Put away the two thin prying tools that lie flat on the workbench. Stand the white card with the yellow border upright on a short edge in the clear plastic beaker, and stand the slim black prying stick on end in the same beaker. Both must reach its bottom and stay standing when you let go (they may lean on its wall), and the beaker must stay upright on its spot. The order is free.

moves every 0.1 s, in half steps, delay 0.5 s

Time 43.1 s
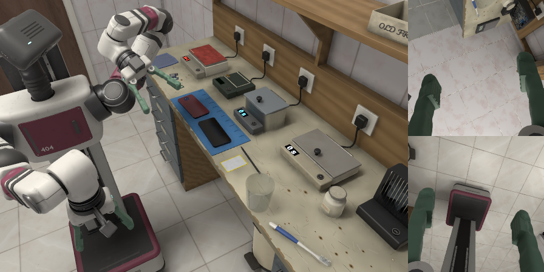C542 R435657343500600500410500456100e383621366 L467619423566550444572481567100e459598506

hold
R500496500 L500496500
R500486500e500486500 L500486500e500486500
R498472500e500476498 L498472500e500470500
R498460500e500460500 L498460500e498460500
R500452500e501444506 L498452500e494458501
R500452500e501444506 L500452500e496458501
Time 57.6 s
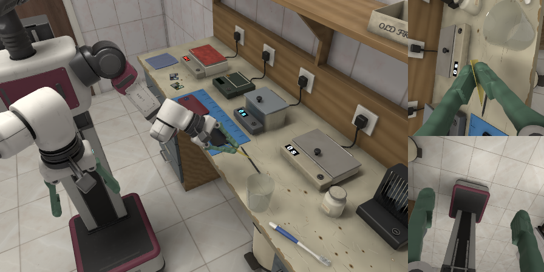C542 R435623343500600500410500456100e383587366 L518659412578560482446551433000e464666465

L540492457485476546500
L539500451491482535500
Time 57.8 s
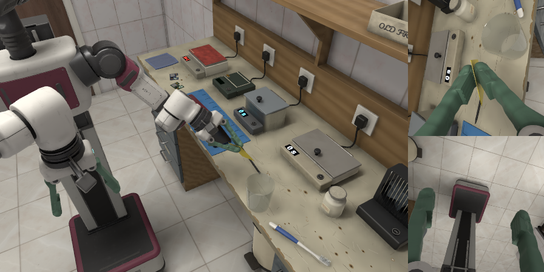C542 R435623343500600500410500456100e383587366 L520657410573564477441543431000e469662468

L531510451498488523500
L519518462505490515500
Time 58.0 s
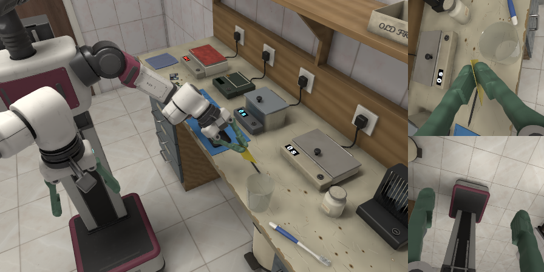C542 R435623343500600500410500456100e383587366 L524655407563573475439528426000e481648469

L507520476510494508500
L500514488
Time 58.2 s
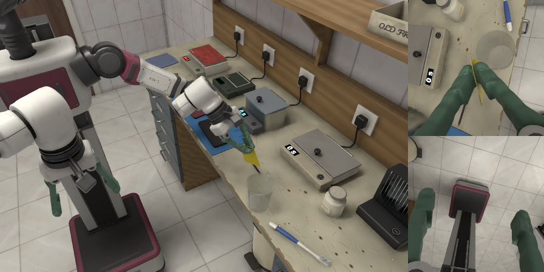C542 R435623343500600500410500456100e383587366 L528654403552582476442513420000e486641464

hold
hold
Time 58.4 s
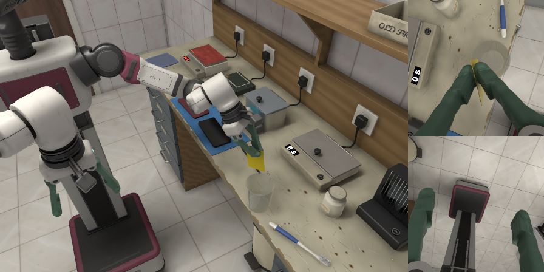C542 R435623343500600500410500456100e383587366 L532654397543587477446504416000e486640454

hold
L500522500
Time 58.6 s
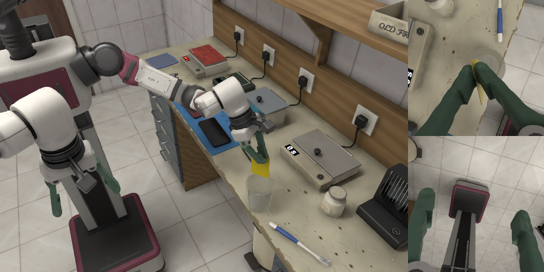C542 R435623343500600500410500456100e383587366 L534656394539590480449504414000e485640447

L498546498
L498564498
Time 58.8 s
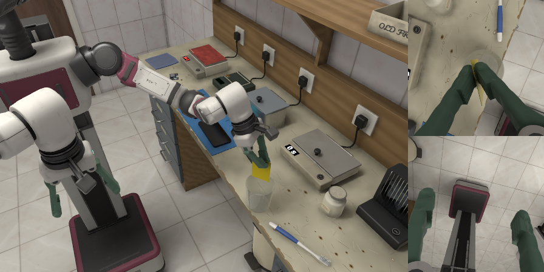C542 R435623343500600500410500456100e383587366 L534657393539590482449505414000e484641446

L500574500
L500572500
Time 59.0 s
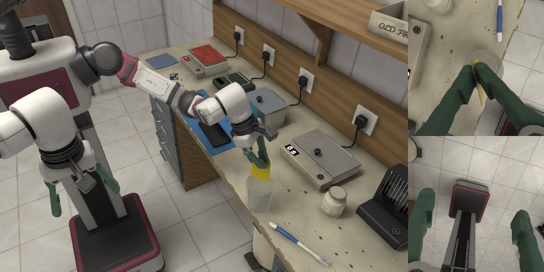C542 R435623343500600500410500456100e383587366 L534657393539590482449505414000e484641446

L500562500
L498548500
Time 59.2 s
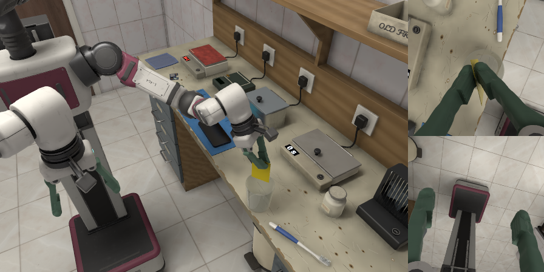C542 R435623343500600500410500456100e383587366 L534661393539590482449505414000e483644446

L498534500
L498522500
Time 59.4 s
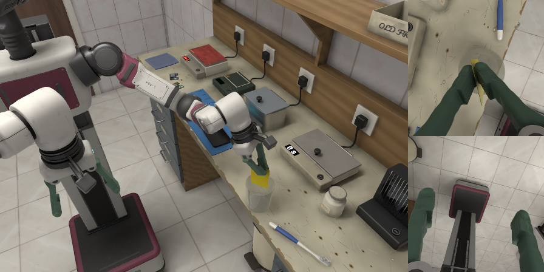C542 R435623343500600500410500456100e383587366 L534668393539590482449505414000e480648447

L500516500500498500510
L500508500500498500507
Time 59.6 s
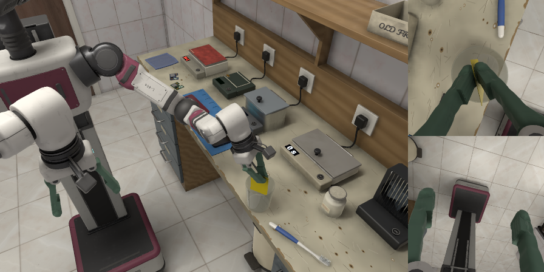C542 R435623343500600500410500456100e383587366 L534676393539591482449505414000e478651447

L500502500500500500500
hold
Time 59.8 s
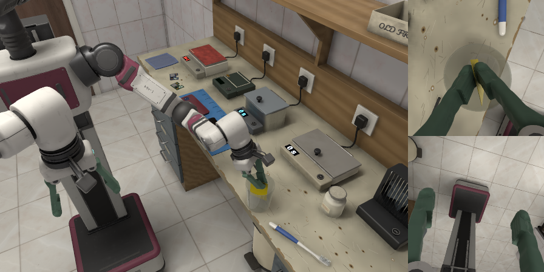C542 R435623343500600500410500456100e383587366 L534681393539590482449505414000e476653448

hold
hold
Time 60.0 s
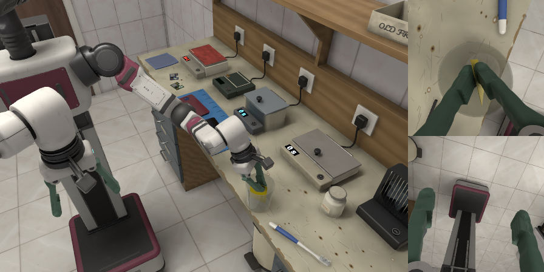C542 R435623343500600500410500456100e383587366 L534683393539590482449505414000e476653448

hold
hold
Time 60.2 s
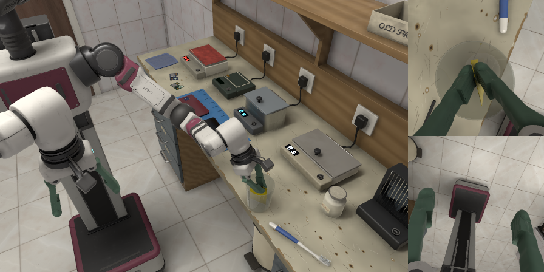C542 R435623343500600500410500456100e383587366 L534684393539590483450505414003e475654447

L491480504
L483462507
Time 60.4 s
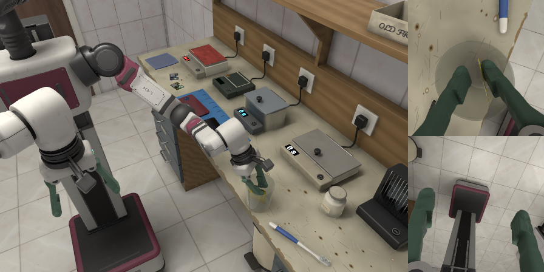C542 R435623343500600500410500456100e383587366 L534684393539590483449505414014e475654447

L480456510
L482456514500502502515
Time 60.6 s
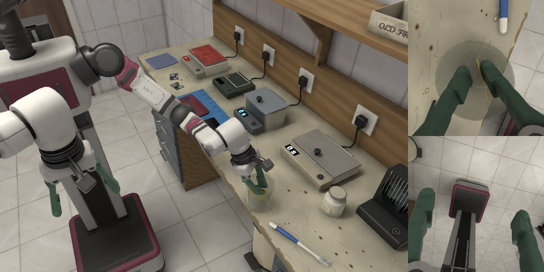C542 R435623343500600500410500456100e383587366 L534684393539590483449505414013e475654447

L490466531503502505500
L498478549506502511500
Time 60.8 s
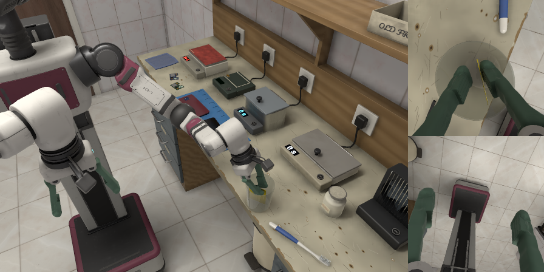C542 R435623343500600500410500456100e383587366 L533682393539590482449505414013e476654448

L504492571510506520500
L509502586516508529500
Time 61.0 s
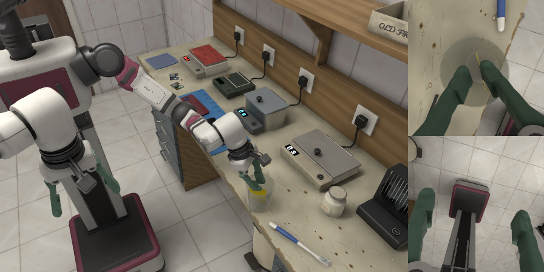C542 R435623343500600500410500456100e383587366 L531678394539590482449505414013e477653450

L513510593517510535500
L514520591517510535500
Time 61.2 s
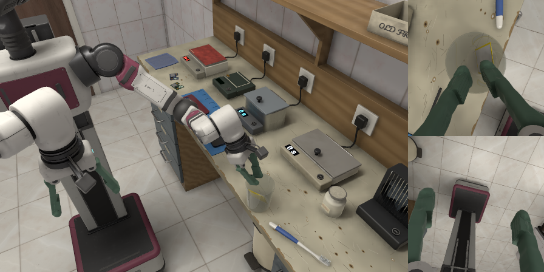C542 R435623343500600500410500456100e383587366 L530674396538591482449505414013e478652451

L513534583515510532500
L511550573514508528500
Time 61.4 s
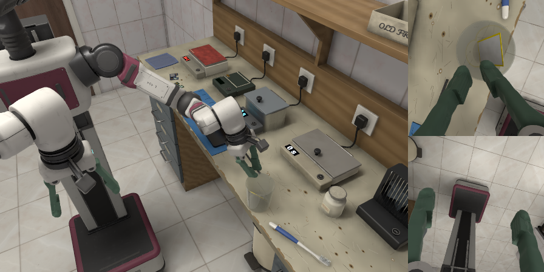C542 R435623343500600500410500456100e383587366 L530672404531594486447505416019e483646461

L508566549512506518500
L504572528508502509500
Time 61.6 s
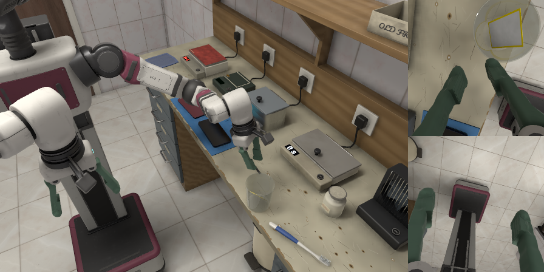C542 R435623343500600500410500456100e383587366 L531673412522597490444504417028e485642464

L500564510505500503500
L498550502
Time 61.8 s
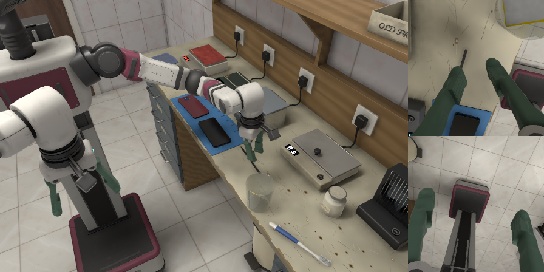C542 R435623343500600500410500456100e383587366 L533677425505600497440500420028e488635471

L500528500502500498500
hold
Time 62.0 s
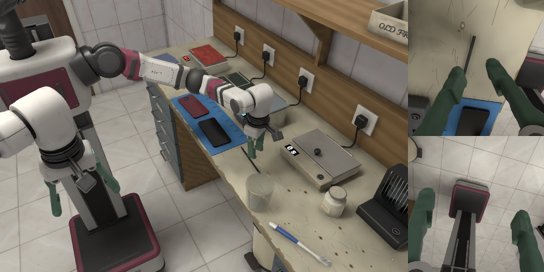C542 R435623343500600500410500456100e383587366 L534684431497600501438499422028e488637469

hold
hold
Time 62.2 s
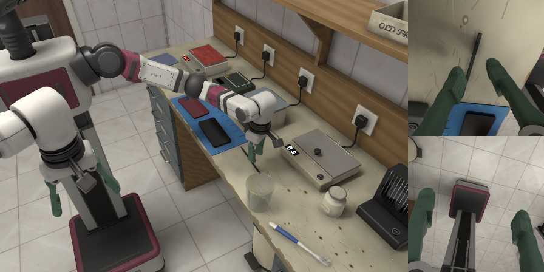C542 R435623343500600500410500456100e383587366 L534692432495600503438499422028e486640467

L500512498
L500522498500502500500
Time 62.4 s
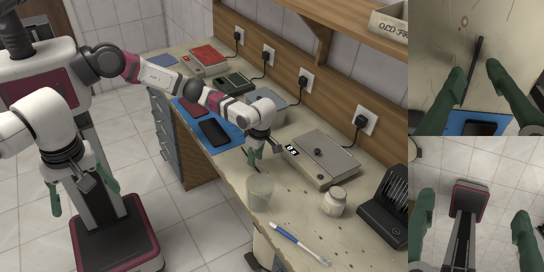C542 R435623343500600500410500456100e383587366 L534695432495600503438499422028e486641466

L500522500
L502516500
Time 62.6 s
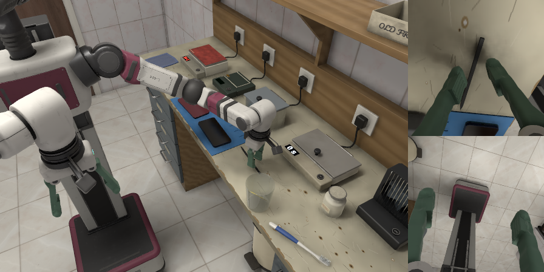C542 R435623343500600500410500456100e383587366 L534695432496600503438500422028e485642465

L500512498
L500510500500496500500
L500506502500482500500
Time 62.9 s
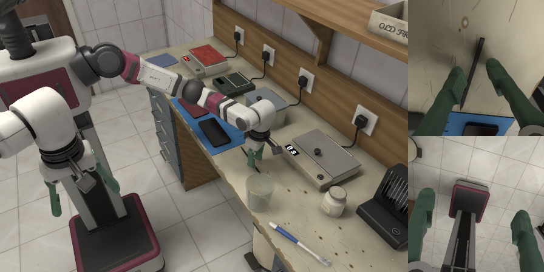C542 R435623343500600500410500456100e383587366 L534697432496600503438500422028e485643464

L498504500500466500500
L491504498500454500500
